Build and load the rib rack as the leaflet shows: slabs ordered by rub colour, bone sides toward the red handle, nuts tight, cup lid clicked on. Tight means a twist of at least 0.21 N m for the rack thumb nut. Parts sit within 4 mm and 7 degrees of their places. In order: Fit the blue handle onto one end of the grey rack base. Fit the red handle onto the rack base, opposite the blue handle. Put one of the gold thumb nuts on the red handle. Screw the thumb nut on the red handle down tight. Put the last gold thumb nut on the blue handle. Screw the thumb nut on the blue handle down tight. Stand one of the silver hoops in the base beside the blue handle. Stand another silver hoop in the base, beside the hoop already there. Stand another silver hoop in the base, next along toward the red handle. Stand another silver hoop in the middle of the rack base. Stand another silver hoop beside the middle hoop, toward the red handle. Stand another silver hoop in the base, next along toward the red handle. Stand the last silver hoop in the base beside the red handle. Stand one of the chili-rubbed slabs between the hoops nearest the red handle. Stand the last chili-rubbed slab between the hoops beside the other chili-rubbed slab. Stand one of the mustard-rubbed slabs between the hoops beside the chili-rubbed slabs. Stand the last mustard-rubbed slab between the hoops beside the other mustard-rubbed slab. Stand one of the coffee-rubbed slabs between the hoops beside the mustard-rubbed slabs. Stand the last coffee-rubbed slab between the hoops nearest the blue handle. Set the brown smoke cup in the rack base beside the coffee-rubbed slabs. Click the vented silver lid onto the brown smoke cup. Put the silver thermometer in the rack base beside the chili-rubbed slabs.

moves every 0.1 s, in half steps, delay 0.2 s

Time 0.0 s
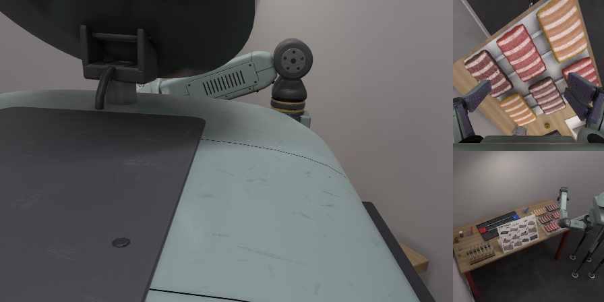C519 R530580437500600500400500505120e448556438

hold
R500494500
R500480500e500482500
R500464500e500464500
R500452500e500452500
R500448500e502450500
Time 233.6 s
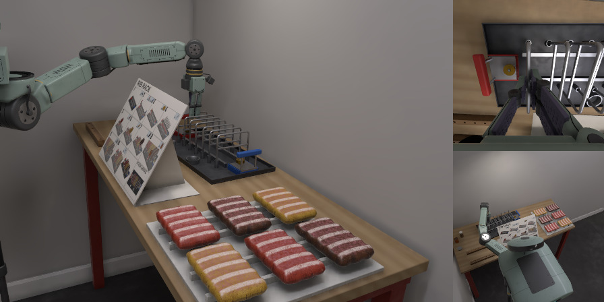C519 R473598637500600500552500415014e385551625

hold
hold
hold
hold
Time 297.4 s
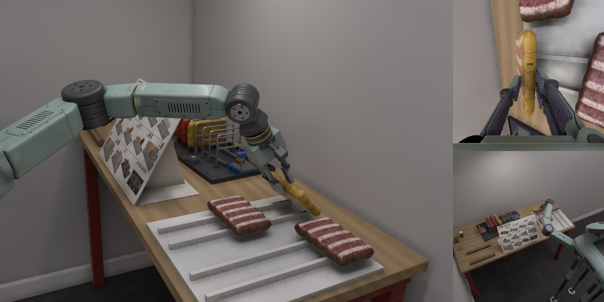C519 R540596486547585524425553461025e422553483

R498428493497478505492
R492422475491456510500e547462462
R483426454488438514500e566466451
R475436434483428516500e569464441
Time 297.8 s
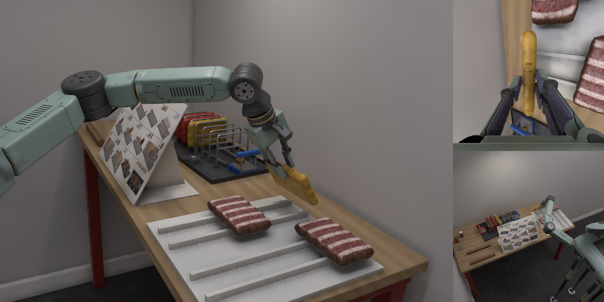C519 R539583484538588528430547446025e427546477

R471448420480424514500
R467456409479422511500
R465462402477426509500
R465464400476428506500
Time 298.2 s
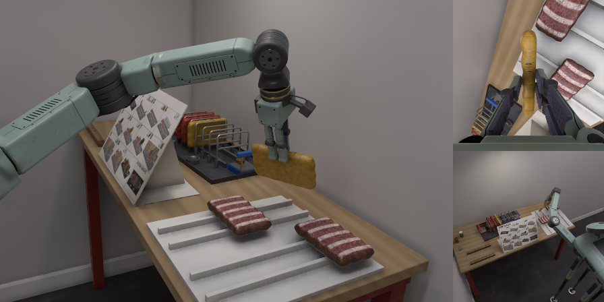C519 R534572471515595529460533414025e440539465

R465464400477426502500
R466464398478426498500
R465466400476428496500
R469470412479436495500
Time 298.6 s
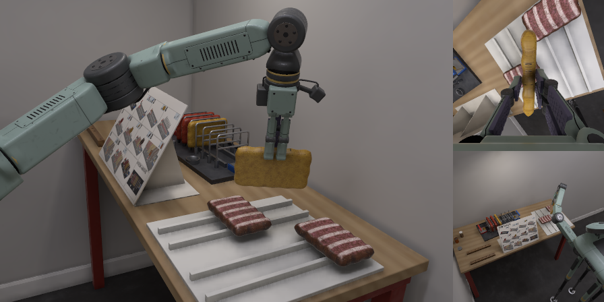C519 R527565450499599515510515402025e444535459

R474474425481446493500
R484484457489468495500
R493494486496488499500
R500498498
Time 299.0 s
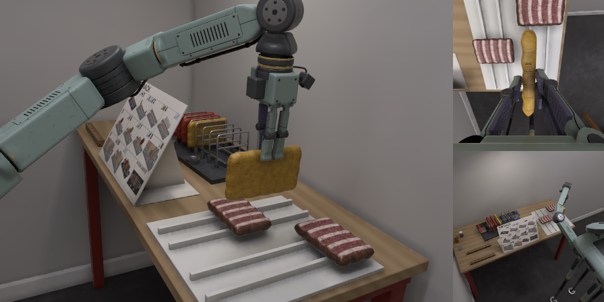C519 R521559432500600501550500413025e442533459

hold
hold
B500501500
B501504500
